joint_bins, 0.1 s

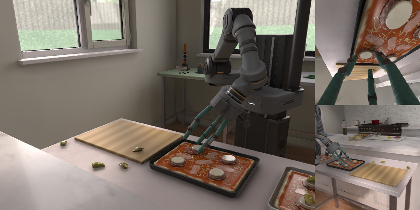R joints 21 -81 40 105 -64 63 88, 531 152 49, 46 -39 -80, 25 92 -30, 64. Torso joints 759. Base. Camera 1102 749 421, -54 -79 -28, -82 57 -2

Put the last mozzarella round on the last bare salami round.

126 128 124 129 130 132 125 128 128 128 128 128
